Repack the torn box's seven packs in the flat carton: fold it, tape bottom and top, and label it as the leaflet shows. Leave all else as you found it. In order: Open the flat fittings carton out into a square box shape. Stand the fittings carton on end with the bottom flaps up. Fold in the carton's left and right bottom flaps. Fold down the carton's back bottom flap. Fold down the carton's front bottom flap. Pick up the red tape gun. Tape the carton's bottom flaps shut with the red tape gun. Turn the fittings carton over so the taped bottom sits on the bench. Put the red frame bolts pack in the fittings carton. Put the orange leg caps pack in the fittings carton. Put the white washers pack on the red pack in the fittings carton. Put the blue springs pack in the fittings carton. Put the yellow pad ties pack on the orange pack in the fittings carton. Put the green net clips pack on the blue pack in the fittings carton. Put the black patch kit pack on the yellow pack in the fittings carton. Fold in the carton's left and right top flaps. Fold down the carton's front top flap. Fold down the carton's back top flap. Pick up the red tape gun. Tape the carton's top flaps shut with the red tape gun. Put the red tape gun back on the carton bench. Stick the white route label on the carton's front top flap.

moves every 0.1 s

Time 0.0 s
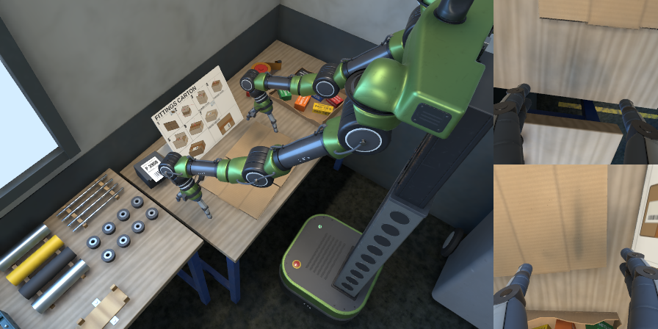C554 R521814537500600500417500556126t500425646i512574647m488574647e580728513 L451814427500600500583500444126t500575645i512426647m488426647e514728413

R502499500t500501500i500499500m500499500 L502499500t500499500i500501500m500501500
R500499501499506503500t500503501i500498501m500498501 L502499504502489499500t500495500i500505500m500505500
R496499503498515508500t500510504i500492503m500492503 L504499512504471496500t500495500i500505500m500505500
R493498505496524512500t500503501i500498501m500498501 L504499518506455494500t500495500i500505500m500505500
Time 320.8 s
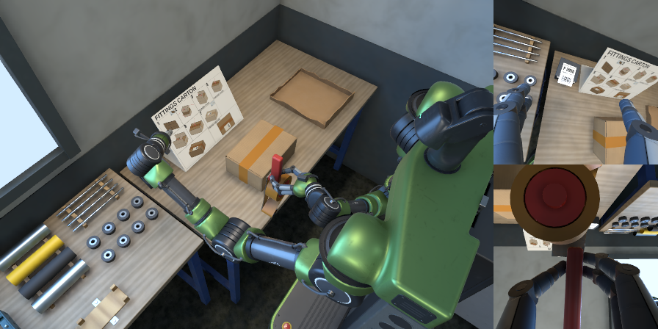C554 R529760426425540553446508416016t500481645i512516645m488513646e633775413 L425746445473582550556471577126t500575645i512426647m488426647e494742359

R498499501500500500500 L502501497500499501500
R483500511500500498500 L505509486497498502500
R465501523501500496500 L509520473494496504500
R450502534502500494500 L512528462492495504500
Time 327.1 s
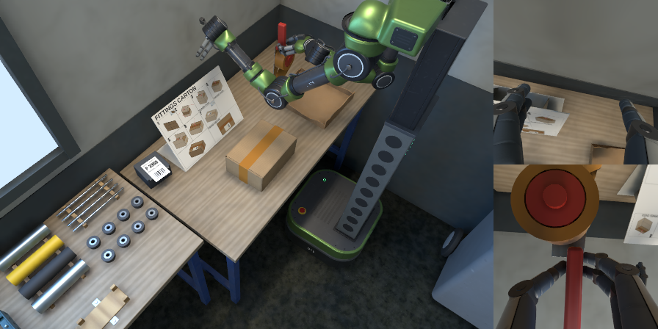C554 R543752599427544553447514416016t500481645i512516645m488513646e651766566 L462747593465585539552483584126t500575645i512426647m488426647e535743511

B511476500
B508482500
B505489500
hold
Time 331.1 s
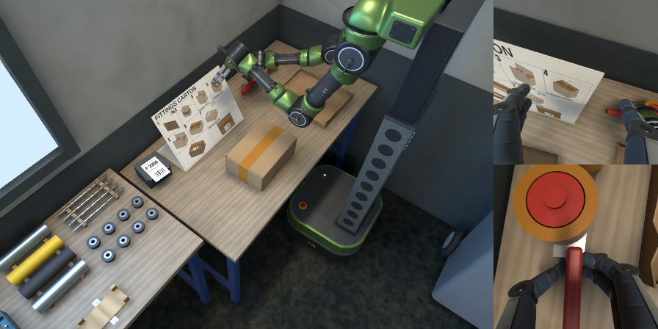C554 R512830623519593530592495460016t500481645i512516645m488513646e599748585 L476771574455587522544500590126t500575645i512426647m488426647e560760504

hold
hold
R501500500
hold
hold
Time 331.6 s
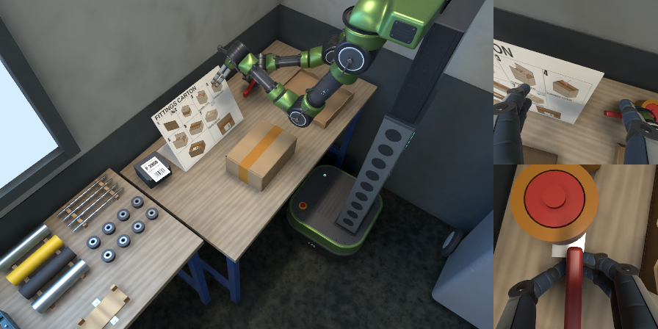C554 R512831623518593533593495463016t500481645i512516645m488513646e599748584 L476771574455587522544500590126t500575645i512426647m488426647e560760504

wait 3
R502498501 L502499500
R502498502 L503499500
hold
hold
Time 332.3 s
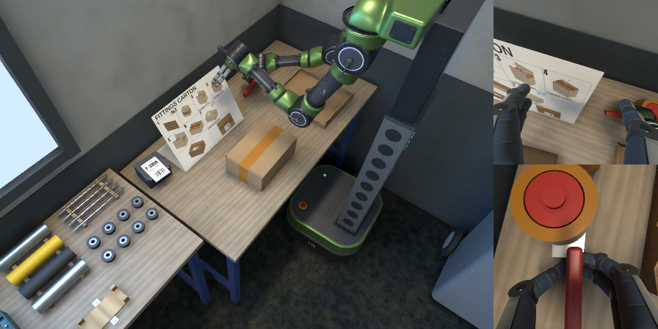C554 R513831624518593533593495463016t500481645i512516645m488513646e599748584 L476771574455587522544500590126t500575645i512426647m488426647e560760504

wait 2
R502499500t500514495i500488496m500491497
Rt500499500i500499500m500499500
Rt500499500i500501500m500501500
Rt500498500i500502500m500502500
Rt500497500i500504500m500504500
Rt500492500i500508500m500512500
Rt500491500i500510500m500513500
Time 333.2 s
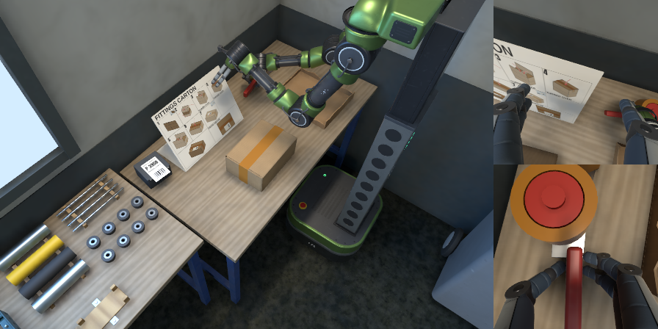C554 R513831624518593533593495463024t500477645i512520646m488517647e599748584 L476771574455587522544500590126t500575645i512426647m488426647e560760504

Rt500495500
hold
hold
R501498500
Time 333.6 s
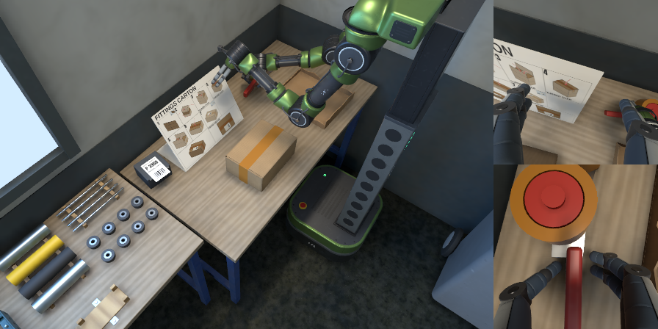C554 R513831624518593533593495463041t500470645i512528646m488529647e599748584 L476771574455587522544500590126t500575645i512426647m488426647e560760504

R501496500
R501489499
R501480499 L501499500
R501467500
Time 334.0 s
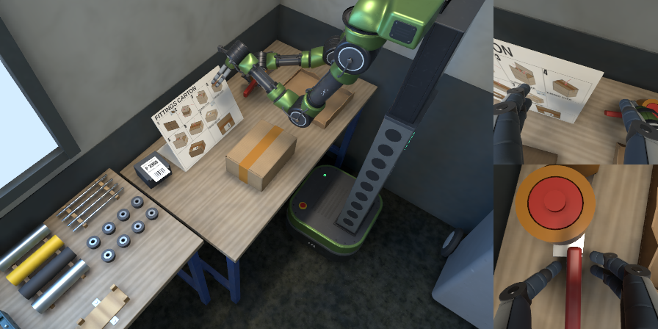C554 R513827624518593533593495463041t500470645i512529646m488529647e600749584 L476771574455587522544500590126t500575645i512426647m488426647e560760504

R501454500
R502454500
R502467500
hold
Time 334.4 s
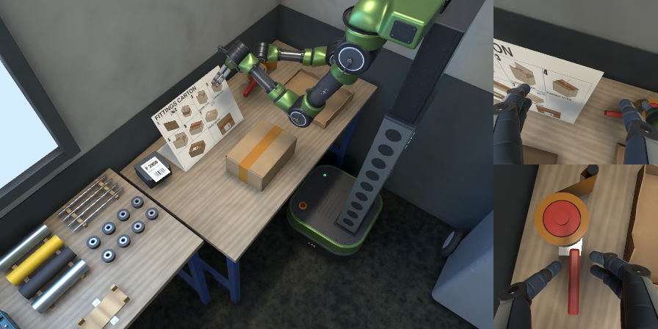C554 R513815624518593533593496463041t500470645i512529646m488529647e604751583 L476771574455587522544500590126t500575645i512426647m488426647e560760504

hold
R501498500
hold
R501499498498503501500t500504500i500497500m500496500 Lt500496500i500504500m500504500
R500501488489514507500t500505500i500496500m500495500 L502502494498503504500t500488500i500512500m500512500
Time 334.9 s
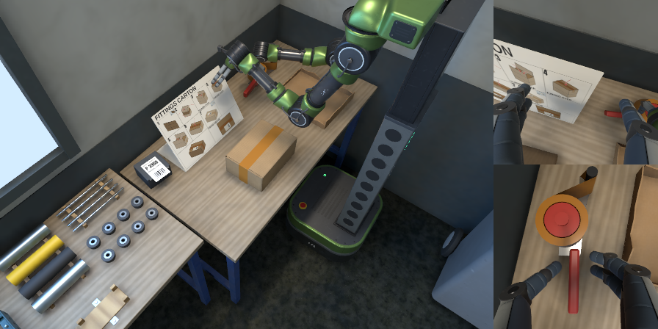C554 R513814624518593532592495462040t500471645i512528646m488528647e604751583 L476771574455587522544500590126t500574646i512427647m488428647e560760504

R500502477478527514500m500495500 L502506489495506509500t500488500i500511500m500512500
R498502469469538519500t500505500i500496500m500495500 L503510484493508512500t500489500i500511500m500511500
R497500466464544521500t500504500i500496500m500495500 L503511482493509514500t500489500i500511500m500511500
R494496467463547521500t500504500m500495500 L503511482493510514500t500489500i500511500m500511500
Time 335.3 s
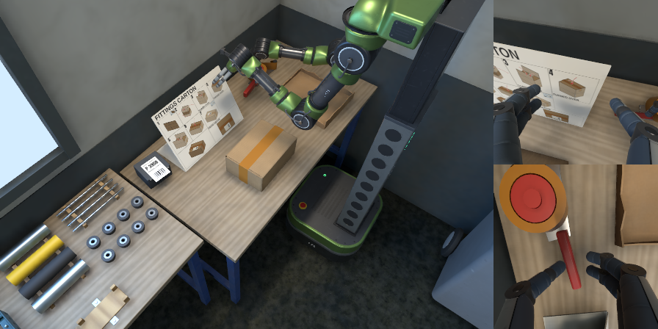C554 R512815615507600501576495435028t500477645i512523646m488522647e606752585 L476774570448583521550510586099t500559646i512442647m488443647e564761501

R492492470462548520500t500504500i500496500m500495500 L503511481493510515500t500489500i500511500m500511500
R490488474462548519500t500504500i500496500m500495500 L502511482492510515500t500489500i500511500m500511500
R488483478462549518500t500504500m500495500 L502511482492509514500t500489500i500511500m500511500
R488480483462549516500t500504500i500496500m500495500 L502511482492509514500t500489500i500511500m500511500
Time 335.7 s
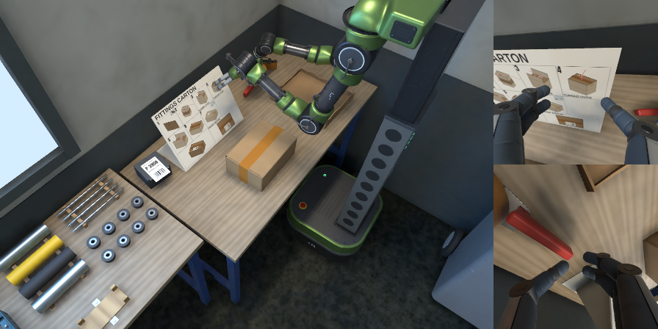C554 R508812605477591465537475411018t500482645i512519646m488516647e611755586 L477777564437575520556525579071t500545646i512456647m488457647e570763497

R488476488462549514500t500504500i500496501m500495500 L502511482493509513500t500489500i500511500m500512500
R489474494462549512500t500504501m500495500 L503511482493509514500t500488500i500512500m500512500
R490472499462550511500t500504500i500496500m500495500 L502510483493509514500t500496499i500503499m500503499
R493472505461550509500t500505500i500494500m500495500 L502510483493509513500t500486497i500511498m500510498
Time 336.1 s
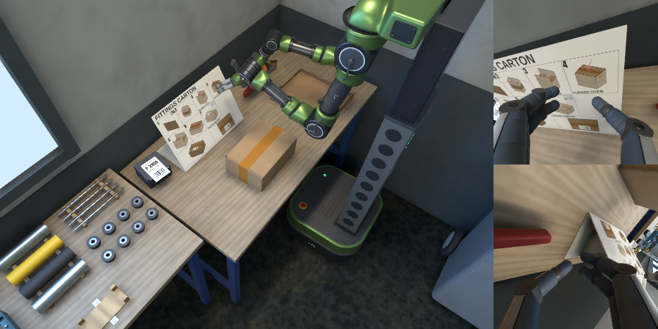C554 R503804602442567454496441419008t500487646i512515647m488510647e617758586 L477781559429567522558539571047t500532646i512468647m488469647e576765492

R495472509461550507500t500506500m500494500 L502510483493509513500t500497499i500502499m500502499
R499474513460550505500t500505500i500495500 L502511483493509513500t500490498i500509499m500509499
R503476516460549503500t500505500i500494500 L502510483493509513500t500503501i500500501m500499501
R508479519459549501500i500494500 L502510483493508513500
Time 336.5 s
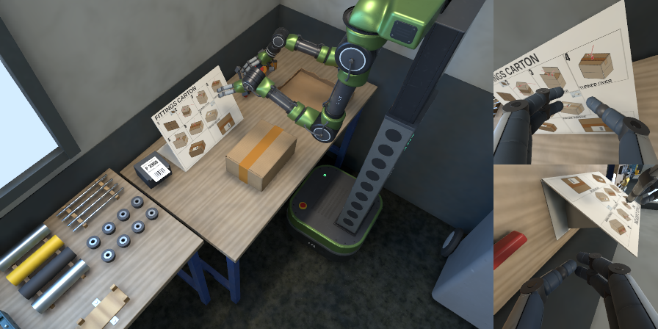C554 R502796605417545469467413462000t500493646i512509647m488505647e623760586 L477784554422558524559553562033t500524644i512474646m488475646e583766489

R512481520459549500500t500504499i500497499m500497499 L502510483493508512500
R517484521458548497500t500510495i500493496m500492496 L502510484494508512500
R522488519458548495500t500513493i500491495m500489495 L502510484494508512500
R527491517457546493500 L501509484494508512500
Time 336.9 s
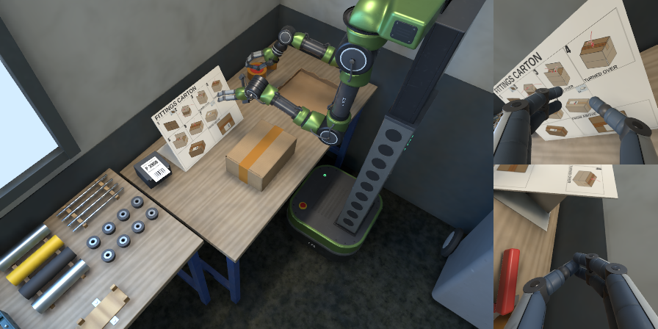C554 R505790612408539497461411523000t500497644i512504645m488503646e629762585 L477787549418549528556564552039t500529645i512473647m488472647e588766485

R531495514457546491500t500508496i500494498m500493497 L501510484494508512500
R536497510456545488500t500502500i500499500m500498499 L501509484494508512500
R540500505456543486500t500501500i500501500m500499499 L502510484494508512500
R545501499455542483500t500501500m500499500 L501509485494507512500
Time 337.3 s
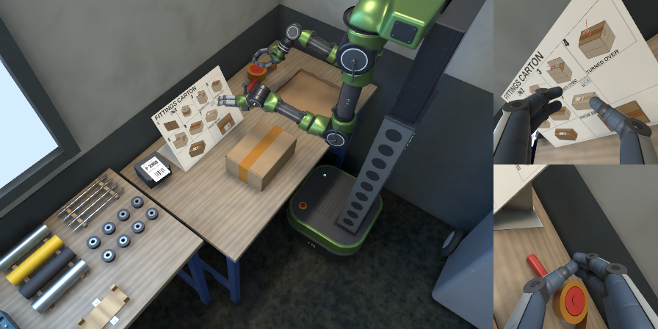C554 R516789617418554519477439576000t500496645i512505646m488504646e635764583 L477790544414540532551574543039t500529645i512473647m488472647e594766483

R549503493455540481500t500501499 L502509485494507511500
R553502487454539478500i500499500m500498499 L501508485494507511500
R552502483456535477500 L502508486494507510500
R540501485468525482500i500498500 L501506490496505508500
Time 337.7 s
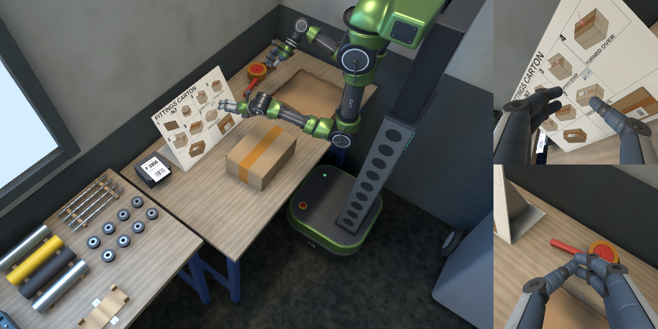C554 R532791614441579517507485599000t500496645i512506646m488504646e640765582 L477793539413532537545583534039t500529645i512473647m488472647e598766481

R523501491481514489500 L501503494
R510501496
R503500499498502499500
hold
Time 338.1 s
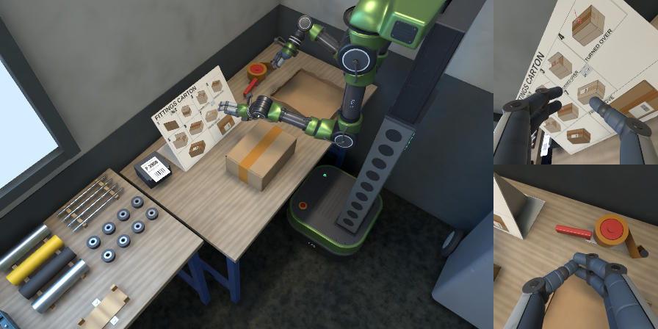C554 R538791612451587509519500598000t500496645i512505646m488504646e641765582 L477794538412530538542585531039t500529645i512473647m488472647e599765481

hold
Rt500502499
R501497499 L501497500
R501491500e499491500 L501491500e499491500
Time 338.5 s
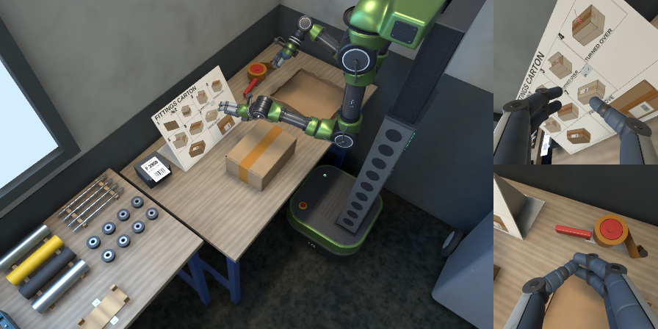C554 R538791612451587510519500598000t500496645i512505646m488504646e641765582 L477794538412530538542585531039t500529645i512473647m488472647e599765481

R501481500e499482500 L501481500e499482500
R501472500e499474501 L501472499e499474500
R501467499m500497499e498471501 L501467499e499472500
R501466499e498471501 L501466499e499472500
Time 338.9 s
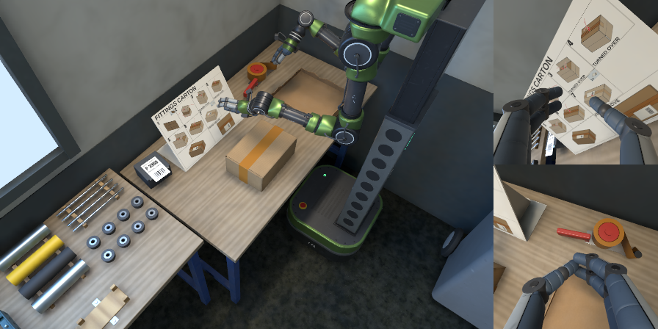C554 R538784612451587510519499598000t500496645i512505646m488504646e641759582 L477787538412530538542585531039t500529645i512473647m488472647e599759481

R501470499e499471501 L501470500e499472500
R501479500e500474500 L501479500e499474500
Rm500498499 L501489500
hold
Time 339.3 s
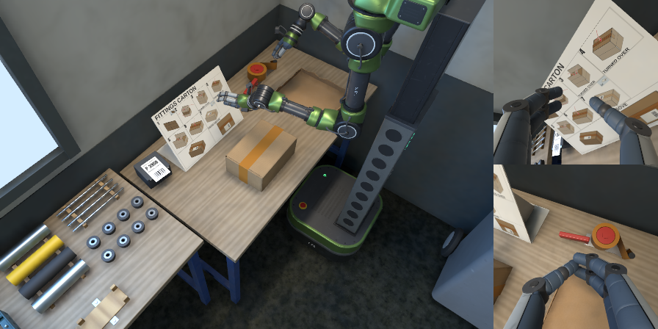C554 R538776612451587510519499598000t500496645i512505646m488504646e641750582 L477779538412530538542585531039t500529645i512473647m488472647e599751481

hold
hold
hold
B499504499
B496513496
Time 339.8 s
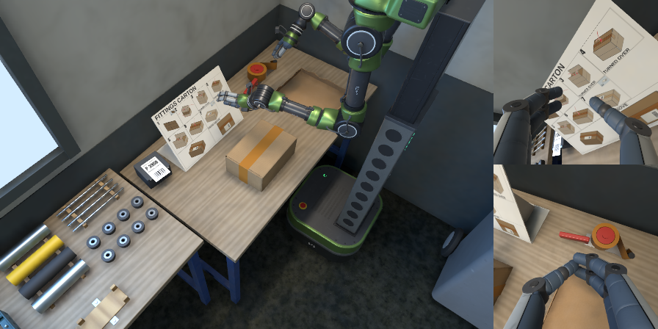C554 R538776612451587510519500598000t500496645i512505646m488504646e641750581 L477779538412530538542585531039t500529645i512473647m488472647e599750481

B493525493
B490536490
B487545488
B485552486
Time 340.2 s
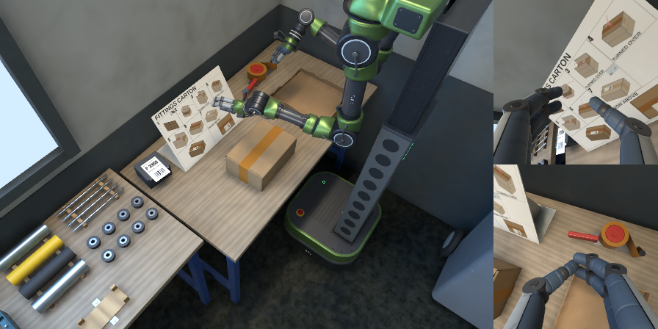C554 R535776599451587511522500598000t500496645i512505646m488504646e638750568 L472779528414530541543585530039t500529645i512473647m488472647e594750469

B483558484
B482563483
B481567482
B481568482
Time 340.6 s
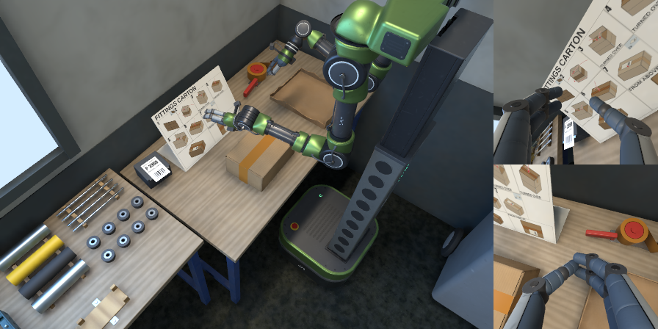C554 R530776579452586514527500596000t500496645i512505646m488504646e631750544 L463779510416530545545585528039t500529645i512473647m488472647e582750446

B482568482
B482565482
B483562483
B484556484
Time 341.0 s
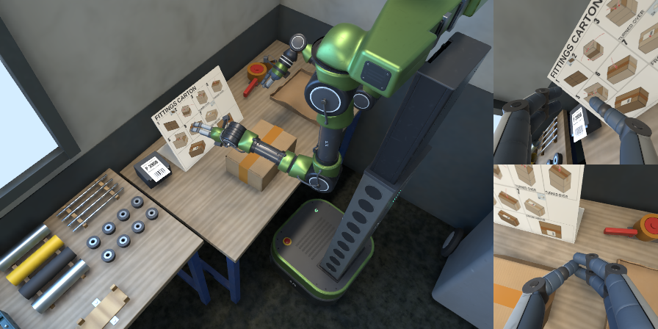C554 R522776558453587516532499595000t500496645i512505646m488504646e622750518 L453779493418530549546585526039t500529645i512473647m488472647e568750423

B486550486
B488541489
B490532492
B493522494
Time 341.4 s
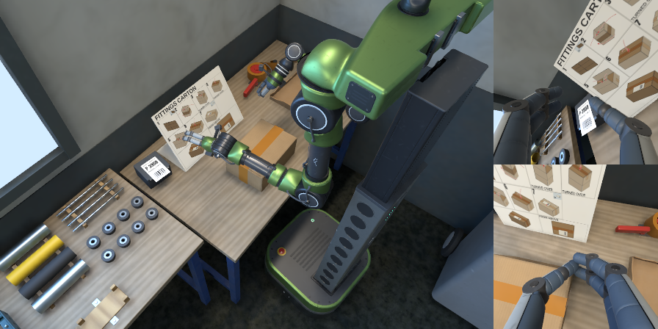C554 R518776545453587518534499594000t500496645i512505646m488504646e616750501 L446779483420530552547585524039t500529645i512473647m488472647e559750408

B497512496
hold
hold
hold
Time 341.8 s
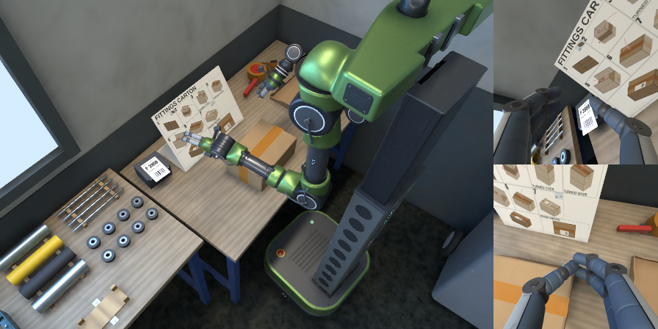C554 R518776545453587518535500594000t500496645i512505646m488504646e614750498 L446779483420530552547585524039t500529645i512473647m488472647e557750406

hold
R500499497500500500500 L500499497500500500500
R500499497
hold
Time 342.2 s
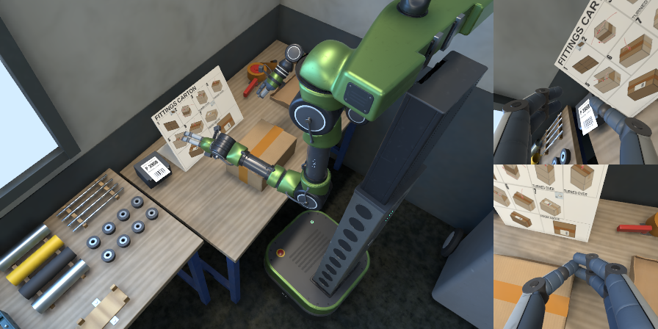C554 R518776545453587518535500594000t500496645i512505646m488504646e615750498 L446779482420530552547585524039t500529645i512473647m488472647e557750406

hold
hold
hold
hold
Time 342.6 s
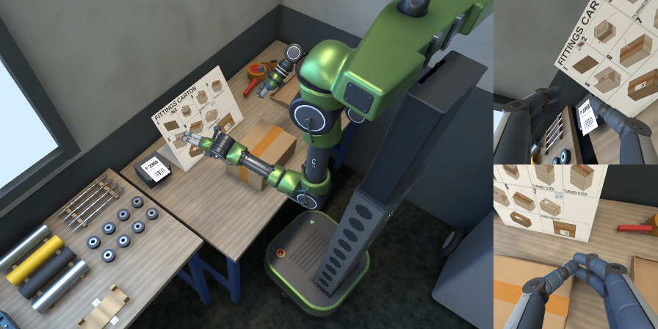C554 R518776545453587518535500594000t500496645i512505646m488504646e614750498 L446779482420530552547585524039t500529645i512473647m488472647e557750406

hold
L499502496499501501500
L490514481494506505500
R502500499 L479529463489512510500
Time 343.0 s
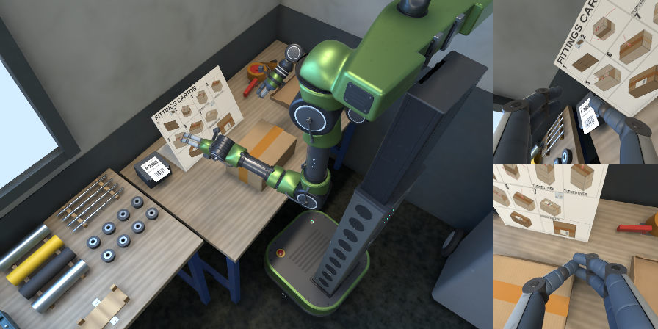C554 R518776545453587518535500594000t500496645i512505646m488504646e614750498 L445780481420530553546586522039t500529645i512473647m488472647e557750406

L470540448485516514500
R502500498 L467546441483518516500
R502499498 L466546439482518517500
R502499498 L468545442482518516500
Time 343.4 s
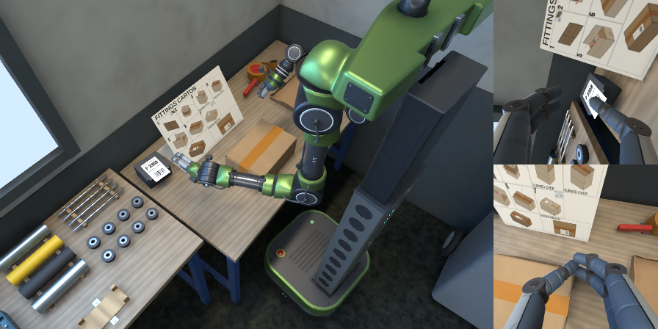C554 R518776544453587518535500594000t500496645i512505646m488504646e615750498 L434795462427527563531595496039t500529645i512473647m488472647e554751410

L474536452485515513500
R503500499 L482527464488511510500
L490515479
hold
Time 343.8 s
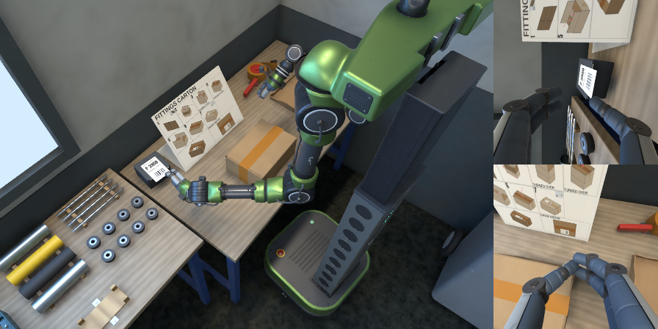C554 R518776544453587518535500594000t500496645i512505646m488504646e615750498 L428804451433527569520596481039t500529645i512473647m488472647e546751412

hold
hold
hold
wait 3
R500499498 L500499499
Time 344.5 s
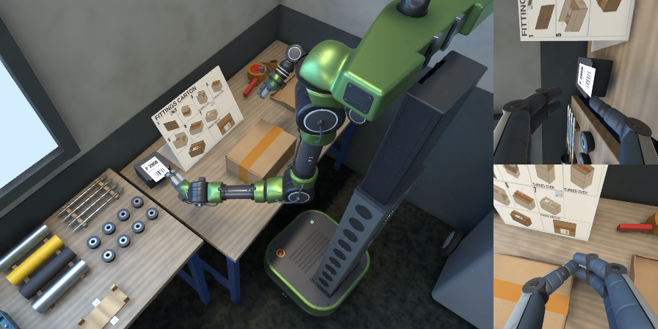C554 R519776544453587518535500594000t500496645i512505646m488504646e615750498 L428804451432528568520596481039t500529645i512473647m488472647e546751412

hold
hold
hold
hold
L494514507504500504500t500492500i500505500m500505500
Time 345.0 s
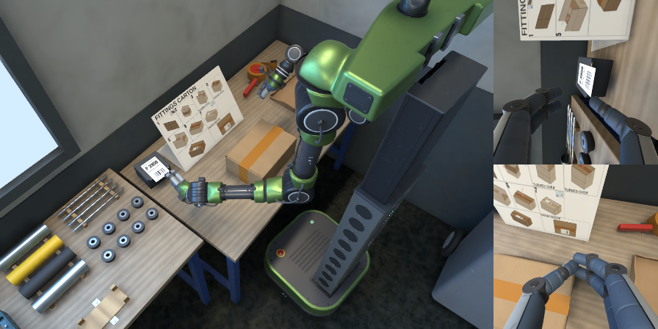C554 R518776544453587518535500594000t500496645i512505646m488504646e615750498 L427804451432528568520596481039t500529645i512473647m488472647e545751412

L486528515508500508500t500490500
R501500500 L480541521511500511500t500495500i500505500m500505500
L477543523511499511500t500496500i500505500m500505500
L476535522508499509500i500505500m500505500
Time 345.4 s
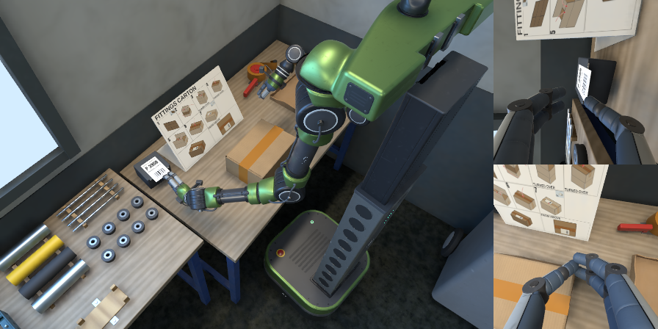C554 R518776544453587518535500594000t500496645i512505646m488504646e615750498 L422814457431514571510599490026t500521645i512478647m488478647e536750413

L477525521505499506500i500502500m500501500
L478513521t500492497i500506498m500505498
L481505520t500498499i500502499m500502499
L487501515t500496499i500505499m500505499
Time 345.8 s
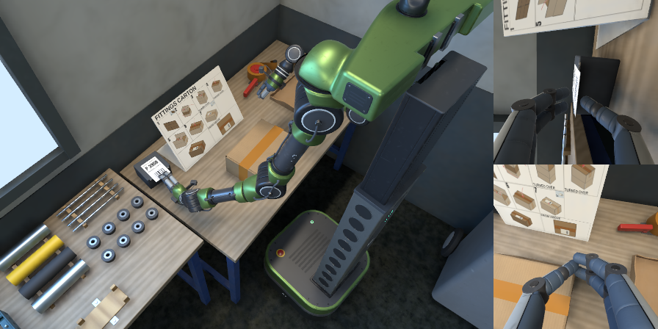C554 R518777544453587518535500594000t500496645i512505646m488504646e615750498 L415820462430507571505600495016t500516644i512483646m488482646e522748415

L493499508500500500500t500504502i500499501m500500501
L498499503i500498501
hold
hold
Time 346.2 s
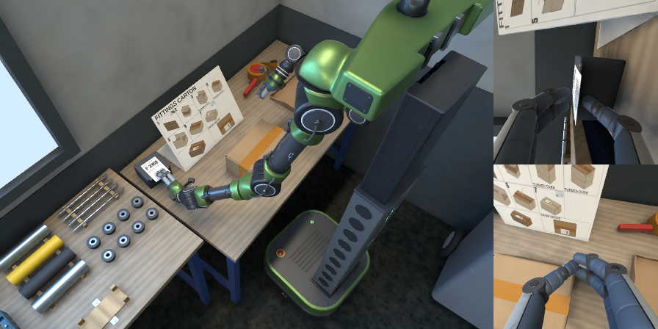C554 R518777544453587518535500594000t500496645i512505646m488504646e615750498 L412820465430507571505600495019t500519646i512482646m488483646e520747416

hold
Lt500495500i500505500m500504500
hold
Lt500495500i500505500m500505500
Lt500495500i500505500m500505500
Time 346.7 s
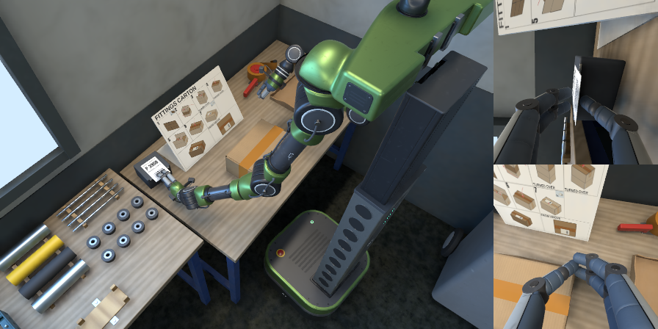C554 R518777544453587518535500594000t500496645i512505646m488504646e615750498 L412820465430507571505600495011t500514646i512487646m488486646e519747416

Lt500495500i500505500m500505500
Lt500495500i500505500m500505500
Lt500495500i500505500m500505500
Lt500495500i500505500m500505500
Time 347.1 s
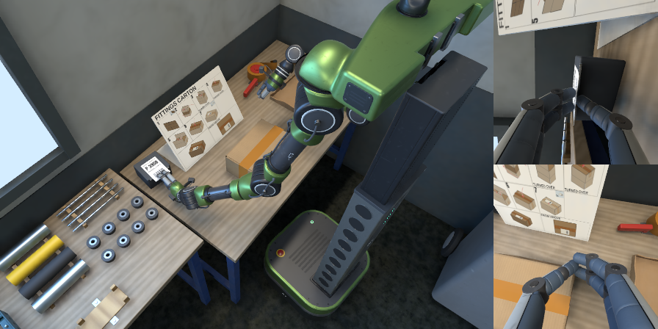C554 R518777544453587518535500594000t500496645i512505646m488504646e615750498 L412820465430507571505600495000t500508646i512492647m488492647e519747416

Lt500498499i500501499m500501499
Lt500496497i500503498m500502498
L502499498t500493496i500505497m500505497
L505498495t500492496i500506497
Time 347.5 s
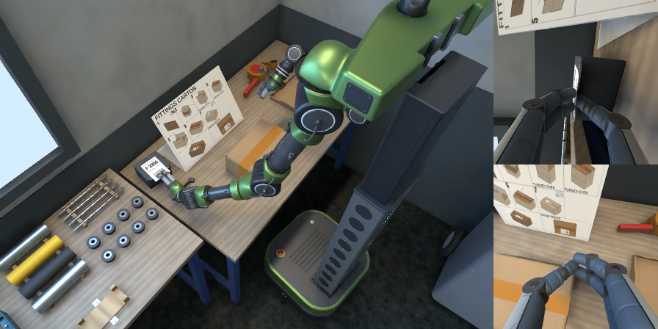C554 R518777544453587518535500594000t500496645i512505646m488504646e615750498 L412820466430507571505600495000t500507645i512493646m488493646e519747416

L511496490
L518493483
L526487475m500506498
L531477468
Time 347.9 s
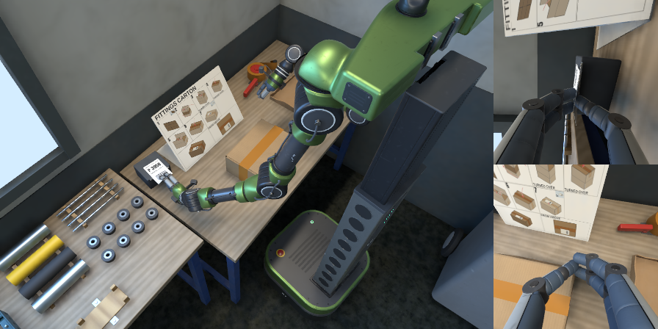C554 R518777544453587518535500594000t500496645i512505646m488504646e615750498 L416819461430507571505600495000t500506644i512493646m488492646e526749414

L536468464
L539460462
L534463468
L523474479
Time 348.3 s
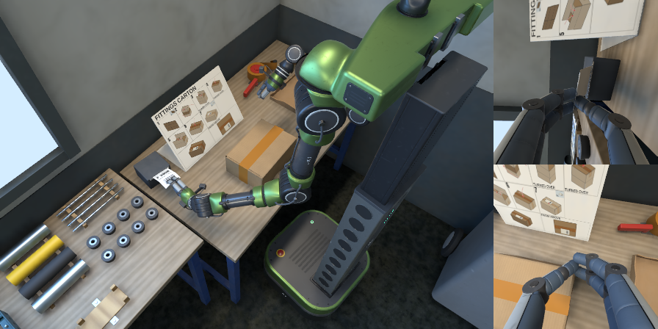C554 R518777544453587518535500594000t500496645i512505646m488504646e615750498 L428808450430508571505600494000t500506644i512493646m488493646e545751412

hold
hold
hold
hold
